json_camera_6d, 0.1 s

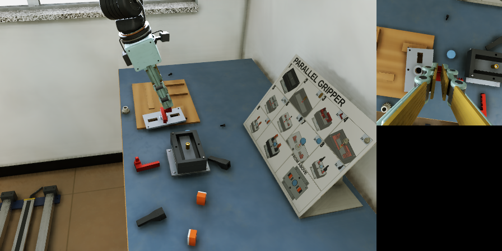R -73 -82 1066, 30 71 63, 21 60 -77, 9. Camera 710, 1 -80 -60
{"arm": {"position": [-0.073, -0.082, 1.066], "rotation": [0.930, -0.368, -0.029, 0.212, 0.597, -0.774], "gripper": 0.009}}

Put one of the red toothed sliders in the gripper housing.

{"arm": {"position": [-0.046, -0.053, 1.026], "rotation": [0.927, -0.372, -0.043, 0.201, 0.591, -0.781], "gripper": 0.000}}
